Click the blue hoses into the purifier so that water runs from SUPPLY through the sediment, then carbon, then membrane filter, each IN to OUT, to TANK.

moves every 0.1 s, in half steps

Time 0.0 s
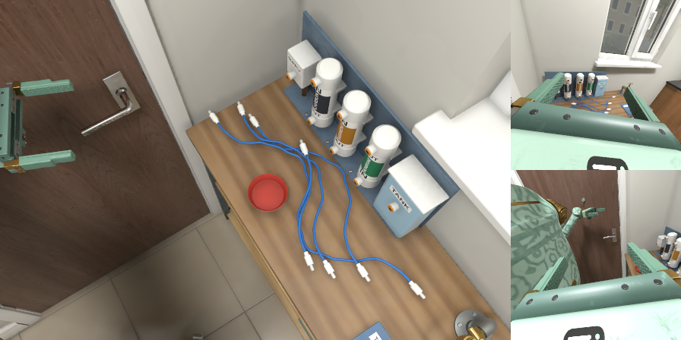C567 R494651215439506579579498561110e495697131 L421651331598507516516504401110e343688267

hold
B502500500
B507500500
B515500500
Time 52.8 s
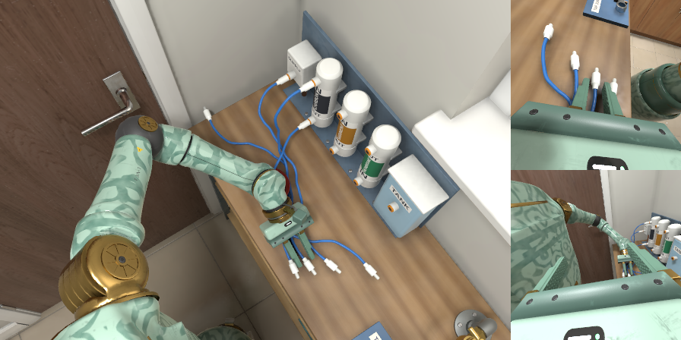C567 R522685229439506579579498561110e533720128 L514774300541563434415500448024e431699346

L515502479
L508504489
L503504497
L500504500
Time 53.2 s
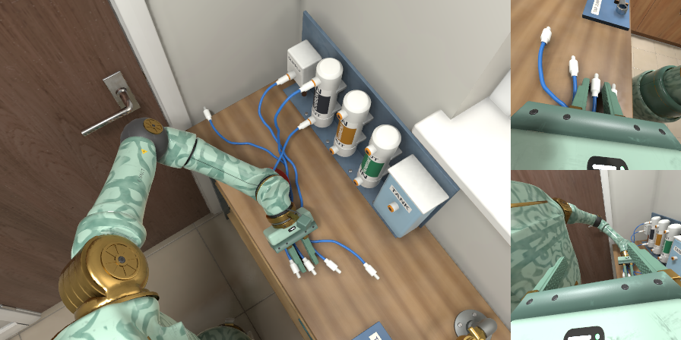C567 R522685229439506579579498561110e533720128 L515775298541563434415500448024e433700345

L500502500
hold
hold
L500502500500500500475
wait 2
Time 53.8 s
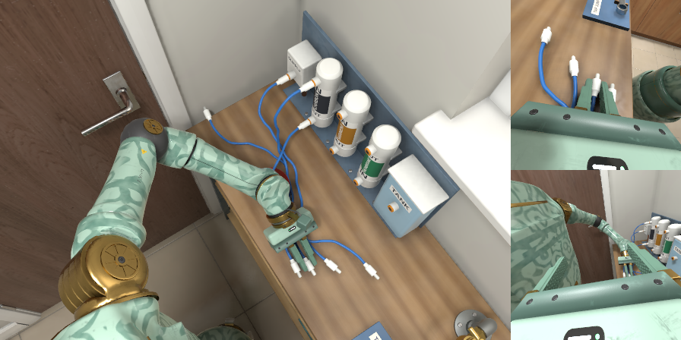C567 R522685229439506579579498561110e533720128 L515775298541563434415500448014e433701345

hold
L500486500
L500460500500498500500
L501428501499492501500
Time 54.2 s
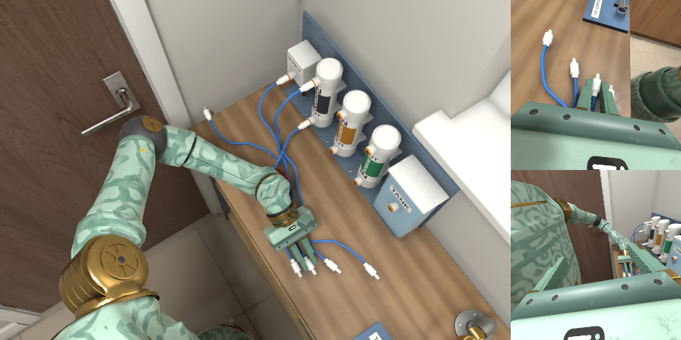C567 R522685229439506579579498561110e533720128 L516772298541563434415500447014e432699346

L501404501499486501500
L506394503497478503500
L510396504496470501500
L511406505494464503500
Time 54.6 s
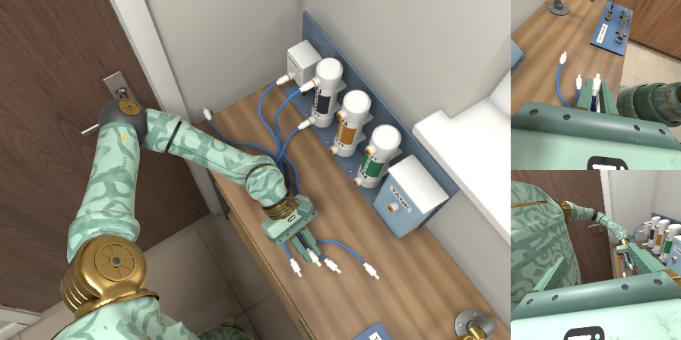C567 R522685229439506579579498562110e533720128 L517751299550563441424499435014e425687349

L510418510494462503500
L512430514494462503500
L512440517493462502500
L512446520493460502500
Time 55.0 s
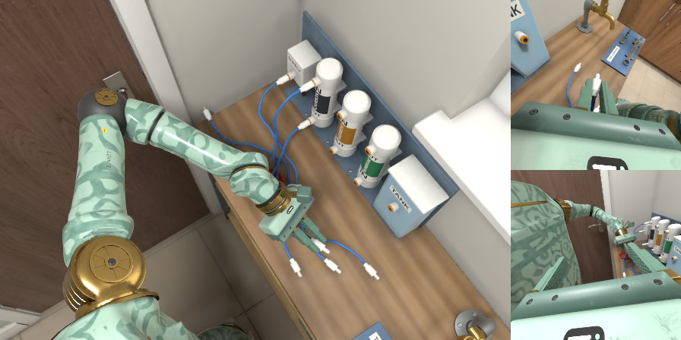C567 R522685229439506579579498562110e533720128 L520736302564562454445495416014e419680350

L509452520492460503500
L509456525493460502500
L509460531494462503500
L508466535494462503500
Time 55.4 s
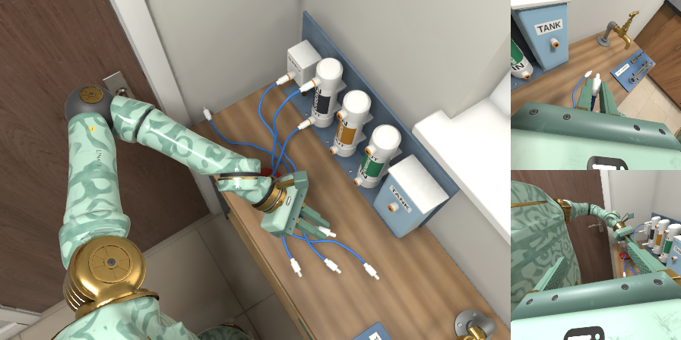C567 R522685229439506579579498562110e533720128 L521726307574561471471490405014e415677349

L506470537493460502500
L505476541494460500500
L504480548494460500500
L502486555493460502500
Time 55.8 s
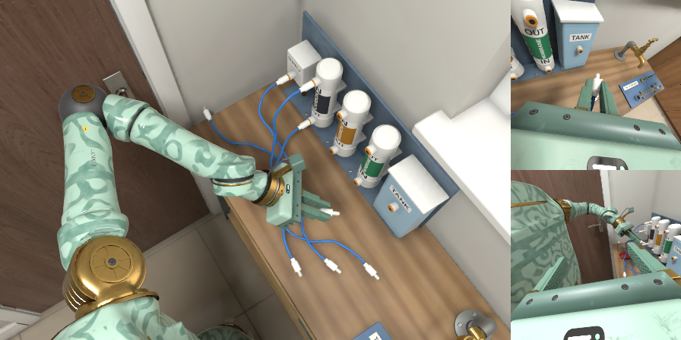C567 R522685229439506579579498562110e533720128 L523721316579560490498486401014e413675349

L503492561493460502500
L503502572493462499500
L500514581493462499500
L496528591492464500500
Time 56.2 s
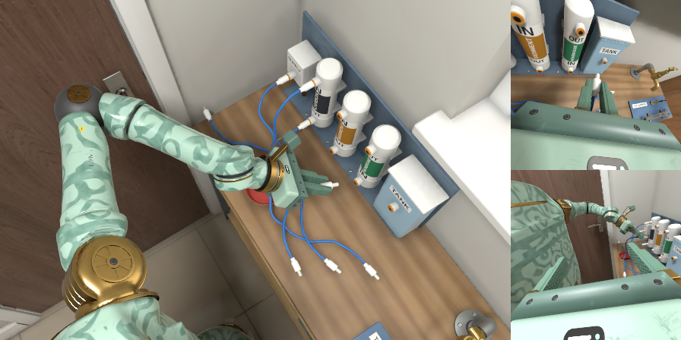C567 R522685229439506579579498561110e533720128 L523721331579560509526480405014e412675349

L496544596493466499500
L497552586494472500500
L497550564497482500500
L499544547497490500500
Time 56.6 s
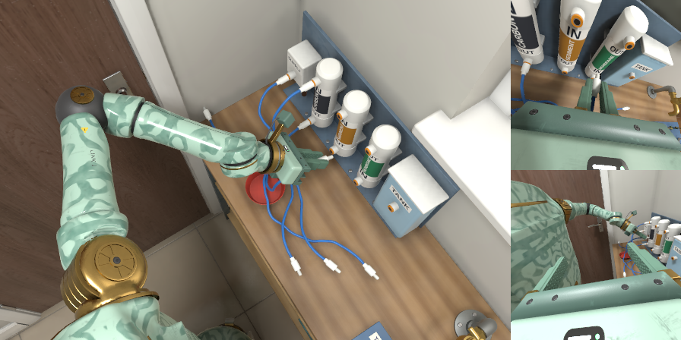C567 R522685229439506579579498561110e533720128 L522731348577560521543476413014e412676349

L498544542497492500500e503526497
L499552541497492500500e503542494
L498562540497492500500e501556490
L501568540500494500500e503558489
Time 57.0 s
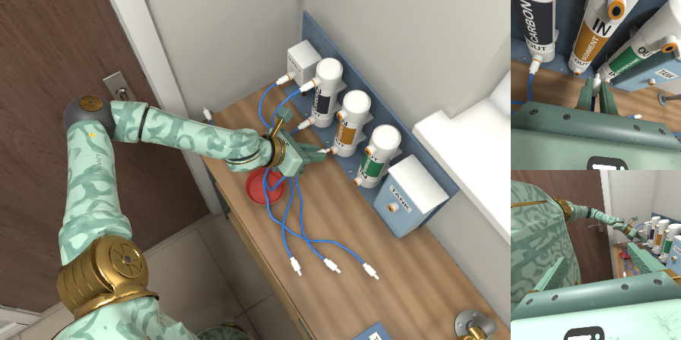C567 R522685229439506579579498561110e533720128 L523742357576561524548474416014e413684348

L501580537500496500500e505568483
L503588531500496500500e510574479
L502580521e512566479
L503558511500498500500e510550481
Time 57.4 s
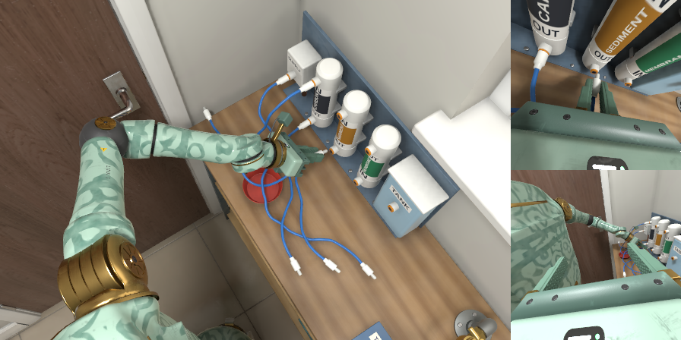C567 R522685229439506579579498561110e533720128 L523759363575561526550474417014e415698344

L501530501
L501510499
hold
hold
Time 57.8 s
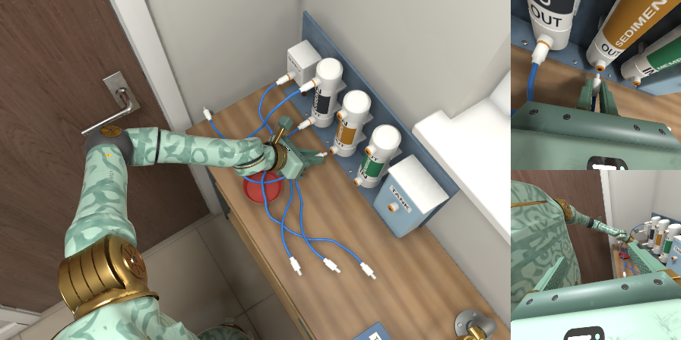C567 R522685229439506579579498561110e533720128 L523763364575561526550474418014e416702342

hold
L510496490503500491500e490554468
L504498496508496486500e475598431
L493504504511492483500e473608416
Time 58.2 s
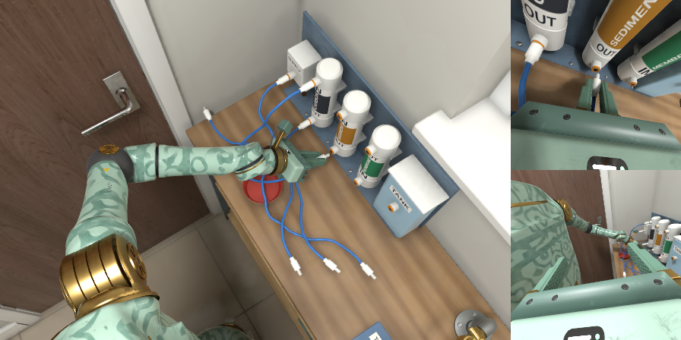C567 R522685229439506579579498561110e533720128 L524763363578556528549473417014e413711336

L490504510511492486500e483590417
L502506507507494490500e502562441
L511504505503496497500
L514500505e517518488
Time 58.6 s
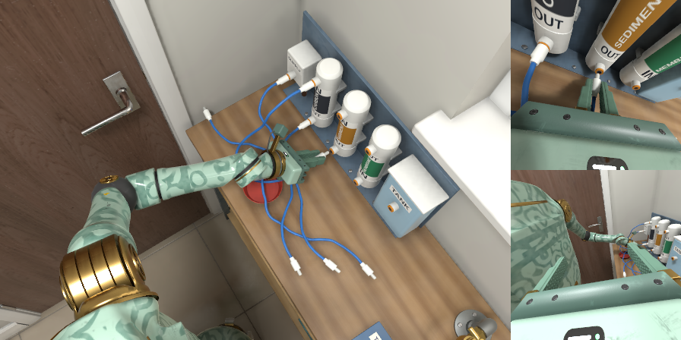C567 R522685229439506579579498562110e533719128 L525764364580550533551474418014e413724324

L511500505
L510498504
L510498504
hold
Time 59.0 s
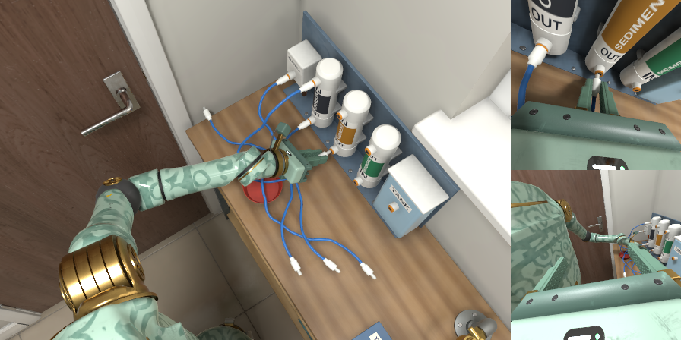C567 R522685229439506579579498562110e533720128 L526765364579551533551474418014e415726324

hold
hold
L500498500
L494498497e493508487
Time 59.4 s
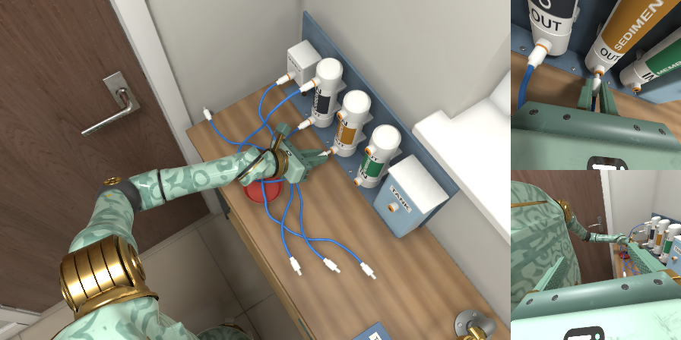C567 R522685229439506579579498561110e533720128 L526764364580551533551474418014e414726324

L494498494e494512483
L498494493e500512486
L503496497
L506498503
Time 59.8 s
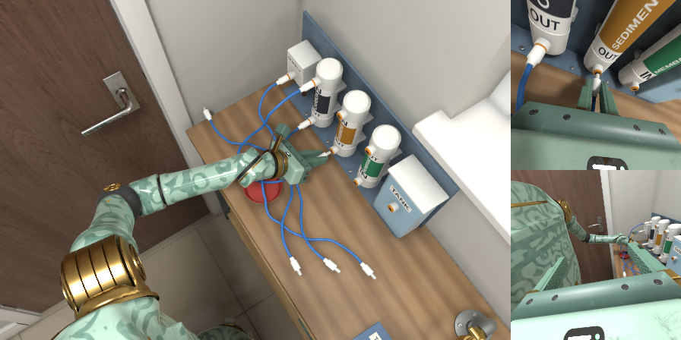C567 R522685229439506579579498561110e533720128 L526764363580551533551473418014e414728321

L507500504
L507498504
L506498503
hold
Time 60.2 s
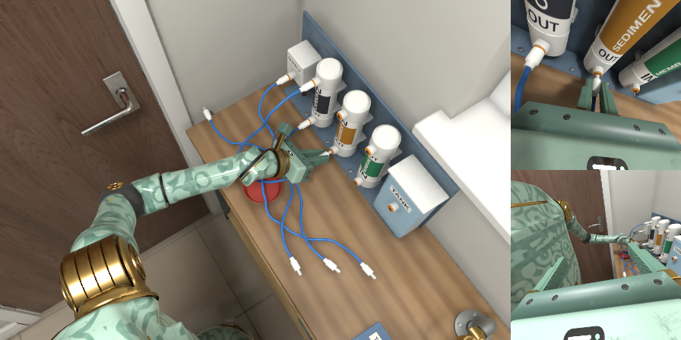C567 R522685229439506579579498562110e533720128 L527764364579551533551473418014e415728322

hold
L510498507
L517498511
L523498514
L524496515
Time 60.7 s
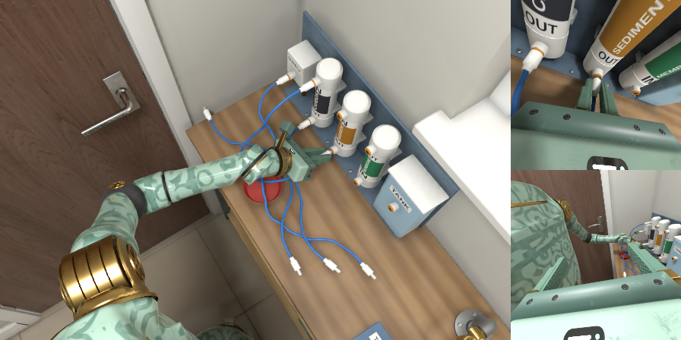C567 R522685228439506579579498562110e533720128 L529764365579552532551473418014e417727323

L527498518
L529498519
L526498517
hold
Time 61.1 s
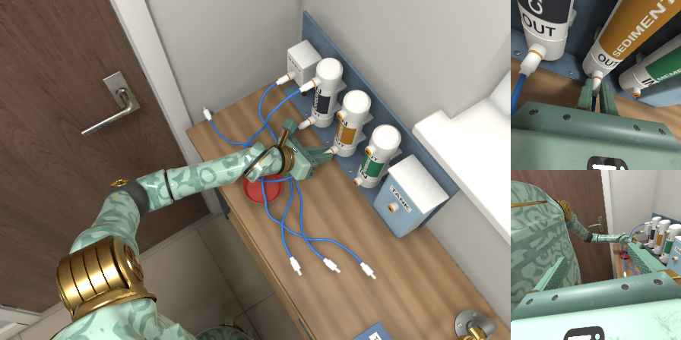C567 R522685228439506579579498562110e533720128 L530764366579552532551473418014e419727324

L511498508
L503498503
L499498499
L499498496
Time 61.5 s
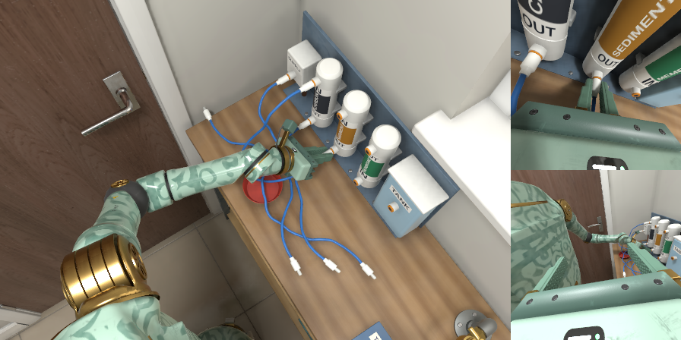C567 R523685229439506579579498561110e533720128 L530764366579552532551474418014e418728323

L499498496
hold
hold
L499498499500500500500 B500500500
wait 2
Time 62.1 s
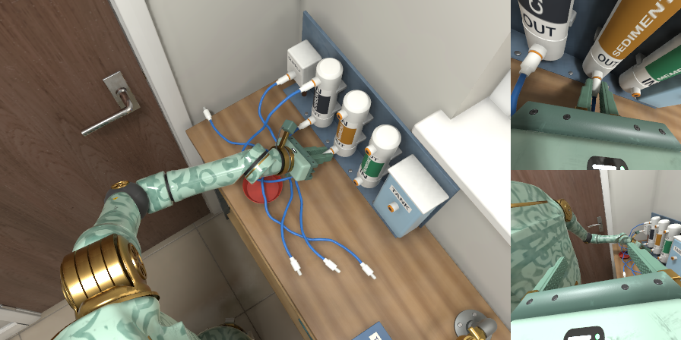C567 R523685229439506579579498561110e533720128 L530764366579551533551474418014e418728323

hold
L499498499500500500540
L499498499500500500540
L499498499500500500535
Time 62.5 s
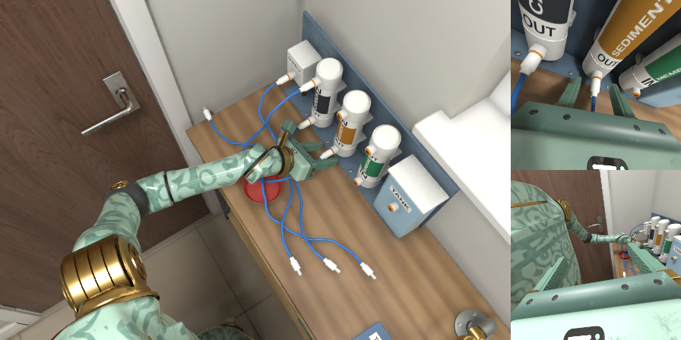C567 R522685229439506579579498561110e533720128 L530764365579551533551474418054e418728323

hold
L493496496501502499500
L477484481501504499500
L462472458503510500500
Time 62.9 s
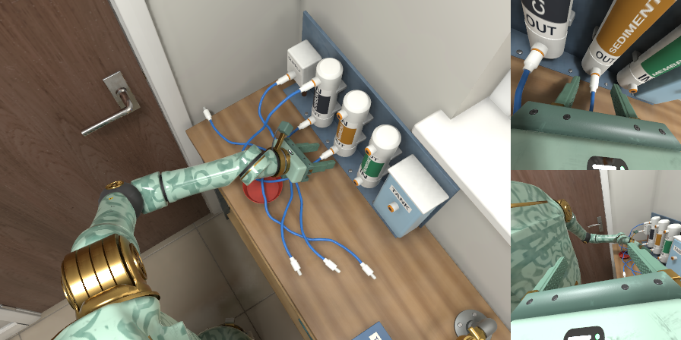C567 R523685229439506579579498561110e533720128 L527762363580551532549474417058e415727322

L463466431506518503500
L473468413509528503500
L484474404510534504500
L492484404510536504500e475460526
